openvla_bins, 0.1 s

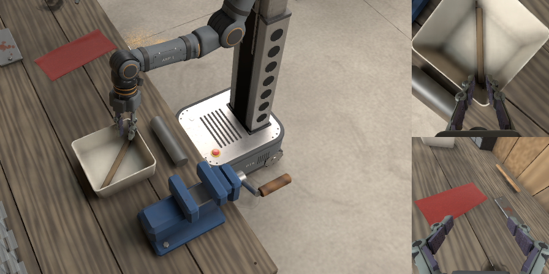R -511 -483 1588, -25 97 3, -94 -23 -24, 106. L -239 -16 1356, -10 77 63, -95 -26 17, 24. Camera 2050, 1 -57 -82

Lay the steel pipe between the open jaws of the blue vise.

128 128 128 128 128 128 255 129 119 119 127 127 127 57
